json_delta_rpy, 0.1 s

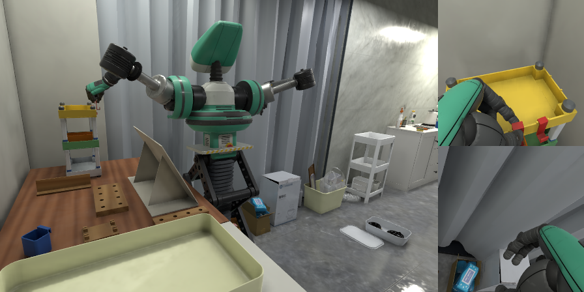R 303 -524 296, 1 0 -100, 91 -41 1, 36, tips 15 21 124, 24 73 126, 6 73 126, -10 40 66, -21 39 60. L 368 515 373, 57 2 -82, 4 -100 1, 0, tips 15 -35 124, 17 -55 126, 6 -45 63, -10 -43 56, -22 -42 51. Base. Camera -1011 601 479, 83 -50 -25, -51 -86 4

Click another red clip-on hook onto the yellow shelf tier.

{"right": {"grip": 0.37}, "left": {"position": {"x": -0.1, "y": 0.8, "z": -0.9}, "rotation": {"roll": -0.2, "pitch": 1.0, "yaw": 0.2}}}
